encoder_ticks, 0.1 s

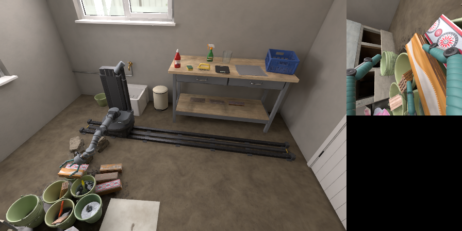R joints -23 23 84 27 -85 59 -72, 871 -162 273, 49 -73 -48, -85 -30 -43, 128. Torso joints 89. Base. Camera 1688 1021 1704, -78 -11 -61, -14 99 0
1792,2313,3003,2352,1077,2717,1225,128,89,0,0,2048

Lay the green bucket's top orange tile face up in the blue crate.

1785,2324,3013,2353,1075,2694,1240,128,89,0,0,2048
